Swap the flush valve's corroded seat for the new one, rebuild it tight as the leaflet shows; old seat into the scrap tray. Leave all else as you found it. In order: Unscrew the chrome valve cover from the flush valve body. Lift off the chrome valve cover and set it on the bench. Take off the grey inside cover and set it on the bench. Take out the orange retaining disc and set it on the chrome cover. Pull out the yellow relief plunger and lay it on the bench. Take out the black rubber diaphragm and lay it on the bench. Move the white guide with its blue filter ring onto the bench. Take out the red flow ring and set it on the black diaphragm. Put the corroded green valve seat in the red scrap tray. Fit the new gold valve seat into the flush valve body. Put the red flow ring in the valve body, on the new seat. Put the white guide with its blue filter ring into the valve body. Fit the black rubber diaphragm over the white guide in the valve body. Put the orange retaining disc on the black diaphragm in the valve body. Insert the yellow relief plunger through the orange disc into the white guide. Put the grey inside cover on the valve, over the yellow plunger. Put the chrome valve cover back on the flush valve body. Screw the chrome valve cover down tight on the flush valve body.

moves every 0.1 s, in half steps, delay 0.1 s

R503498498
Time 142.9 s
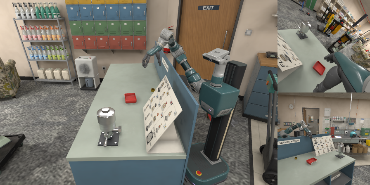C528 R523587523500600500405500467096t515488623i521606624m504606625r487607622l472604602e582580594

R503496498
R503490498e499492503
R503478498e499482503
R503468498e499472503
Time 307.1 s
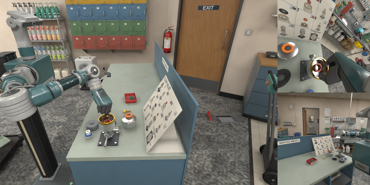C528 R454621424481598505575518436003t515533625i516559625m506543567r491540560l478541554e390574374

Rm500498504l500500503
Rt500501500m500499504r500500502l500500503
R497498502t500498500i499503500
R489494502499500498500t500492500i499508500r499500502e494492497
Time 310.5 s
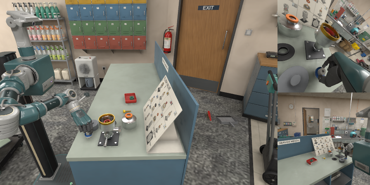C528 R427653425500600500577500436011t515529625i515566626m506543574r490540566l478539560e378587366

Rt500501499i500498499
Rt501505498i501494498m500500499r500500499l501500499
Rt501510497i501490497m500500497r500500497l501500497
Rt501512497i502489497
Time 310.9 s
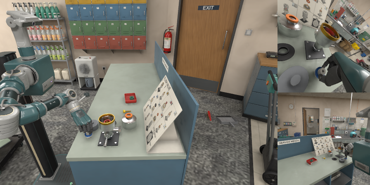C528 R427653425500600500577500436010t515529624i515564625m506543574r490540566l479539559e378587366

Rm500500497r500500497l501500497
Rm500500497r500500497l501501497
Rm500500497
Rm500500497r500500497l500500498
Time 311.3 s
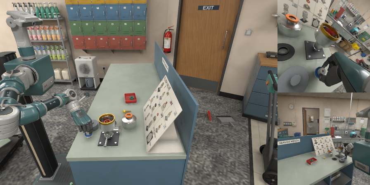C528 R427653425500600500577500436009t515530624i516564625m507543570r490540561l479540555e378587366

Rm500500497r500501497l500500498
R499494503
R499486503m500500497r500501498l500501498
R497476502
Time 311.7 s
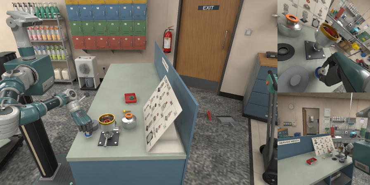C528 R427652425500600500577500436009t515530624i516564625m507543566r490540558l479540553e378586366

R497466502
R501452502501500502500m500501498r500501499l500501499
R504438500502500503500
R508424498503500505500
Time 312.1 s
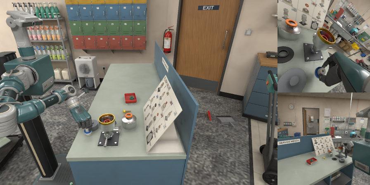C528 R427644425499600501576501436009t515530624i516564625m507544563r490541557l478541551e376583365

R512410497504500507500t502511497r500501499
R520402498505500509500e496460500
R524400498505500509500
R533406497505500509500
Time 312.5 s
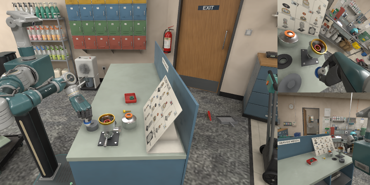C528 R431624424494600505576508436009t516530624i516564625m507544563r490542556l478541551e376575365

R547420494508500509500
R564444491508500509500
R577474490506500510500
R583496492505500509500e534494519
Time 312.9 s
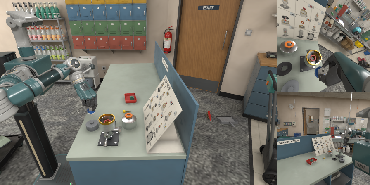C528 R442609422487599511575517437009t516530624i516564625m507544563r490542556l478541551e381571369

R577512493506500506500e533498520
R557516495504502502500e525504516
R535516496501502502500e514504508
R517510497500500500500e507504505
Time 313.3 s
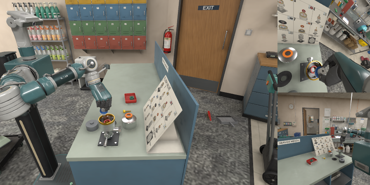C528 R457612420482597515574523437009t516530624i516564625m507544563r490542556l478541551e388571372

hold
hold
hold
R498508504499500498500
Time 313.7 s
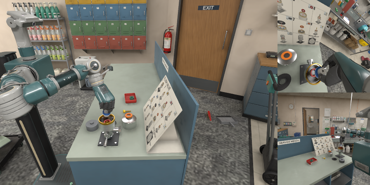C528 R458613420482597515574523437009t516530624i516564625m507544563r490542556l478541551e388571373

R496520505
R496530505
R495536503
R497530502
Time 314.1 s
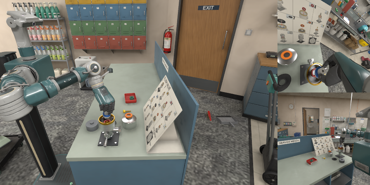C528 R458618420482597514574522437009t516530624i516564625m507544563r490542556l478541551e388573372

R497522502
R498514501
R500508500
R501506502
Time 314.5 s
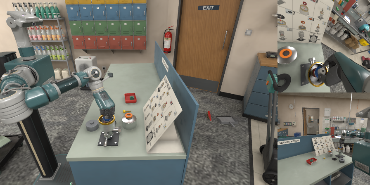C528 R458622420482597514574522437009t516530624i516564625m507544563r490542556l478541551e387575372

R498506504
R498506504497500499500
R497506502496500498500
R497506502497500495500
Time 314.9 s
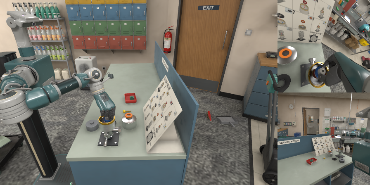C528 R458624420483598513574521437009t516530624i516564625m507544563r490542556l478541551e388576372

R497504502495500491500
R494502506490500487500
R490502510487500485500
R488504511486500483500
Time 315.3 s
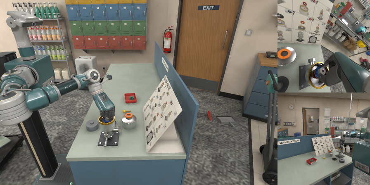C528 R458625420490599507576512436009t516530624i516564625m507544563r490542556l478541551e387576372

R488504511487500485500
R491504508490500487500
R492502507493500492500
hold
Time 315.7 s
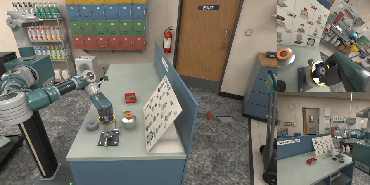C528 R456626421500600499576499435009t516530624i516564625m507544563r490542556l478541551e388577372

R498500504499500498500
hold
hold
Rt501508498i501492498r500501500
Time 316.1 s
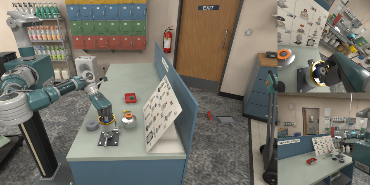C528 R456627422501600498576498435009t516530624i516564625m507544563r490542556l478541551e388577372

R498498501500498500500t500503499i500497499
Rt500499500i500501500r500499500
Rt500499500i500501500r500499500
Rt500498500i500502500
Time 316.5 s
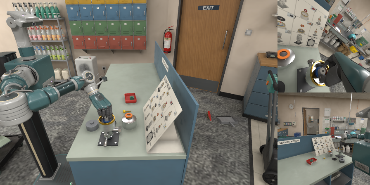C528 R456626421501600498577498436011t516529624i516565625m507544563r490542556l478541551e387577372

R498500504t500498500i500502500
Rt500495500i500504500m500500502r500500501l500499501
Rm500499506r500498503l501498503
Ri500503500m500498507r500499506l501498505
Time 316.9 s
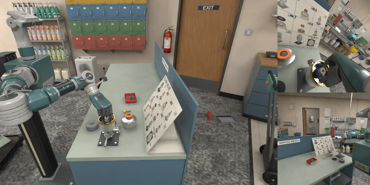C528 R456627422501600498577498436016t516525624i516569625m507544564r490542557l478541552e387577372

R498496501m500499507
R498488501t499499500m500500505r500500503
R497478502m499501504r500500502l500500502e498486501
R497464502r500500502
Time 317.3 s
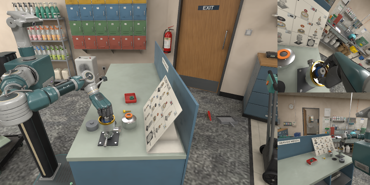C528 R456625421501600498577498436019t515523624i516571625m507543572r491540562l479539556e387576372

R498454504i499500500l500500502
R499460503r500500502l500500502
R498472501
R498484501r500500502
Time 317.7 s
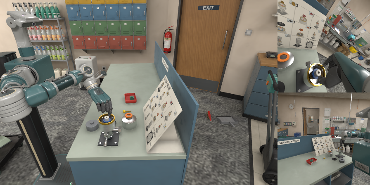C528 R456617422501600498577498436020t515523624i515571626m506543574r491540565l479539559e387573372

hold
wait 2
Rt500496501i500505501
Rt500486502i500516502
Rt500476501i500523500
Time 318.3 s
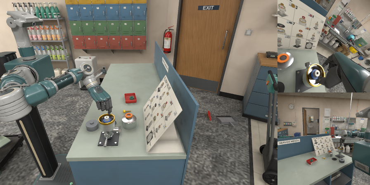C528 R456616421501600498577498436024t515520625i515574626m506544574r491540566l479539559e387573372

Rt500472498i500527497
Rt500478497
hold
Ri500503499
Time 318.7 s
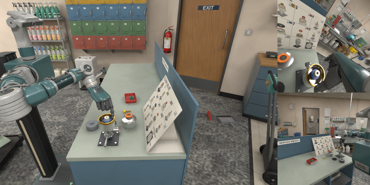C528 R456616421501600498577498436069t515490624i515604624m506544574r491540566l479539559e387573372

hold
R498500504t500507501i500497501
R497502511t500513502i500491502
R495504524t500514500i500489501
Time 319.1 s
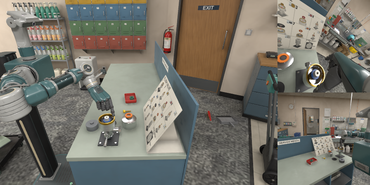C528 R456616422501600498577498436067t515492624i515604624m506544574r491540566l479539559e388573372

R493510543t500512495i500488499
R490516563t500511489i500489493
R489522580t501512484i500488485e550496543
R487528590t501510487i501489484
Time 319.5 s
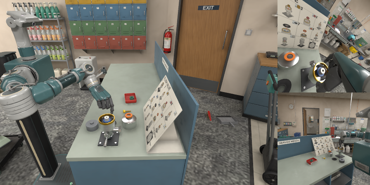C528 R455619432501600498577498436040t515510617i515586621m506544574r491540566l479539559e396573379

R487538590503500501500t501505492i501495491
R488550583t500503497i501497496
R490566566i500498499
R492580551501500502500t500504500i501495498m501500498r499500498l500500499e532536539
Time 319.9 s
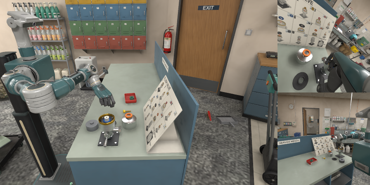C528 R453629450501600499577499436028t516518606i516577608m506544574r491540566l479539559e407577391

R495590531503500501500t500501500i500499500m501500500r499500500l500500501
R496594514m500500501
R498586504t500499500r500500501
R498570504503500501500t500499500e500532504
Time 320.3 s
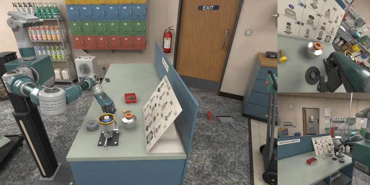C528 R453649456500600499577499436025t516519606i516575608m506544574r490540566l478539560e410587394

R498548504
R498530501
R498514501
hold
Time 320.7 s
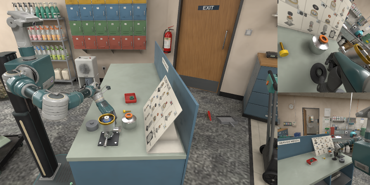C528 R453658456500600500577500436026t516519606i516575608m506544575r490540566l478539560e410590395

hold
R498506501
R498514501
R499520503
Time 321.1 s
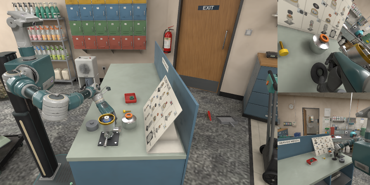C528 R453660455500600500577500436026t516519606i516575608m506544575r490540566l478539560e410591395

R498522504
R497522502
R498518501
hold
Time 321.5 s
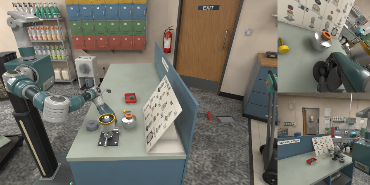C528 R453665455500600500576500436026t516519606i516575608m506544575r490540566l478539560e410594396

hold
Rt500502500i500497500
Rt501505500i501495500
Ri501495500
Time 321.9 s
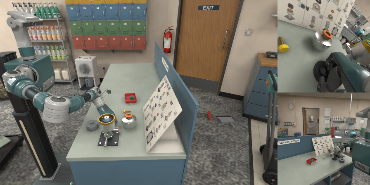C528 R453665455500600500577500436023t516520606i517573608m506544575r490540566l478539560e410594396

Ri501495500
Rt500501500i500495500
Rt499497500i500499500
Rt499500500i500498499m500500498r500500498l501500498
Rt500502499m500500497r500500497
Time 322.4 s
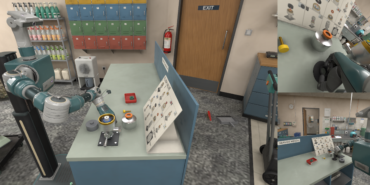C528 R453665455500600500577500436020t516521607i517569608m506544575r490540566l478539560e410594396

Rt501504499i501495499m500500497l501500497
Ri501495499m500500497r500500497l501500497
Rm500500497r500500497
Rt500504499i501495499m500500497r500500497l500500498
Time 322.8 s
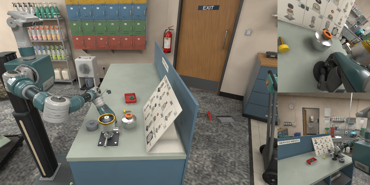C528 R453665455500600500577500436017t517523606i518567608m506544570r490540563l479539556e410594396

Rm500500497r500500497l500500498
Rm500500497l500501498
R499492503
R498482501i500495498m500501498r500501498l500501499
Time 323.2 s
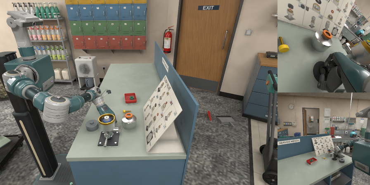C528 R453665455500600500576500436016t517524607i518567608m506544567r490540559l479540554e410594396

R498468501
R497454499e500472496
R498438497501500502500m500500499r500501499l500501499e496460486
R499424491502500503500
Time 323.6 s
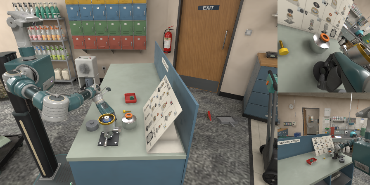C528 R453657455500600500577500436017t517524607i517567608m506545565r490541558l478540553e410588394

R501410486504500507500
R502398483507500508500
R501396478507500508500e478452474
R503398473505500509500e476448475
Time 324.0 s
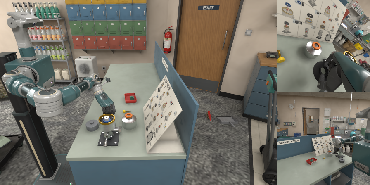C528 R453637452495600505576507436017t517524607i517567608m506545564r490542557l478541552e406579388

R504408459506500510500
R507424443508500509500
R509454423508502509500
R509484412505500509500
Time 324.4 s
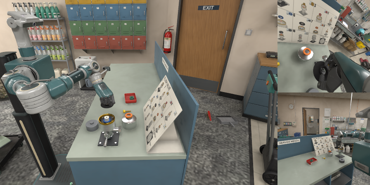C528 R454619442489599511576516436017t517524607i517567608m506545564r490542557l478541552e397573380

R510506413504500507500
R508514426506500506500
R505514449e467508475
R502512471501500502500e480502486
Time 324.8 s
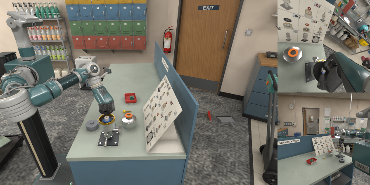C528 R456620424483597515574523437017t517524607i517567608m506545564r490542557l478541552e388575372

R500506488
hold
hold
hold
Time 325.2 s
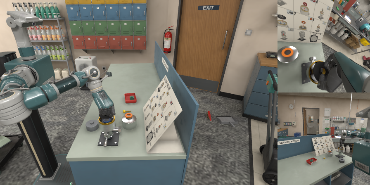C528 R456621421483597515574523437017t517524607i517567608m506545564r490542557l478541552e387575371

R499508503
R499516503502500499500
R501518502
R500516500501502497500
R498512501
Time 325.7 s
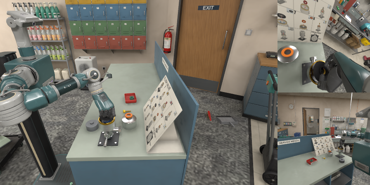C528 R457624421483597516574523437017t517524607i517567608m506545564r490542557l478541552e386577371

R496508505t498502499r500501500
R496504505
R494502506
R494502506
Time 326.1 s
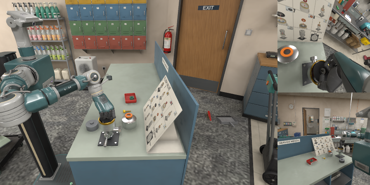C528 R457626421484597516574523437017t516524607i517567608m506545564r490542557l478541552e386577371

R494502506498500497500
R495504503496500493500
R497504502493500492500
R498504501492500491500
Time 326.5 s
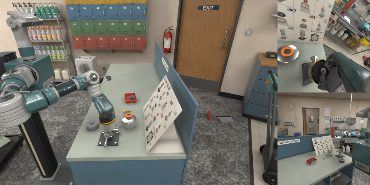C528 R456627421487598514575519436017t516524607i517567608m506545564r490542557l478541552e386578371

R499504503492498491500
R498504501492500491500
R498504501492500491500
R497504502492500491500
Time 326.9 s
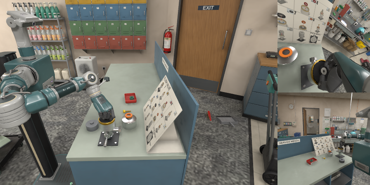C528 R457628421494599508576510436017t516524607i517568608m506545564r490542557l478541552e386579370

R495504503492500491500
R496504505493500492500
R496504505496500493500
Rt500503498
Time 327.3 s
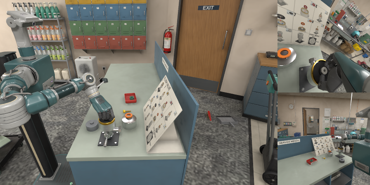C528 R456630421500600503576502435017t516524607i517568608m506545564r490542557l478541552e386579370

R498498501499500498500
R498498501
hold
Rt501502498i501496498
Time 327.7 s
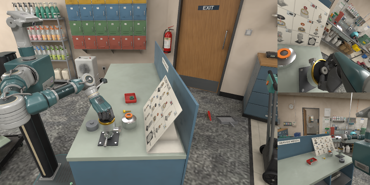C528 R456630421501600502576501435017t516524607i517568608m506545564r490542557l478541552e386579370

Rt500501500i500498500
Rt500499500i500501500
Rt499498500
Rt499498500i500502500
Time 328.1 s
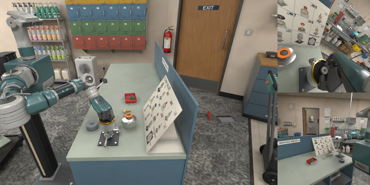C528 R456630421501600502576501435019t516523608i517569608m506545564r490542557l478541552e386579370

Rt499497500i499503500
Rt499495500i499506500m500500502r500499502l500499501
Rt500497499m500499505r500498503
Rt501499499i500503499m500499507r500497504l501497503
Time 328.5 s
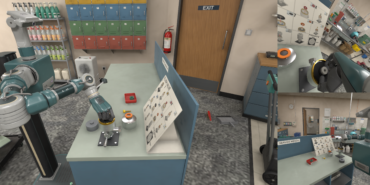C528 R456630421501600503576501435025t515519607i516573608m506544566r490542558l478541553e386579370

Rm500500506r500498504l501499505
R498492504m500500504r500500502
R498482504m500500503r500500502
R497468502r500500502l500500502
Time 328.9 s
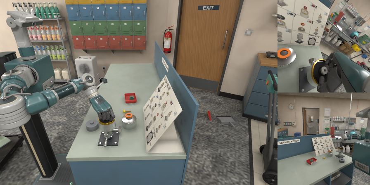C528 R456629421501600503576501435026t516519606i516575607m506544573r490540563l479539557e386579370

R498460501
R498464501r500500502e498480501
R498476501l500500501e498482501
R498488504r500501501e500498500
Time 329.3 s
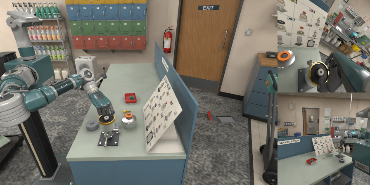C528 R456622421501600503576501435026t516519606i516575607m506544574r490539565l479539559e385575370

Re500504500
R498500501
R498498501
hold
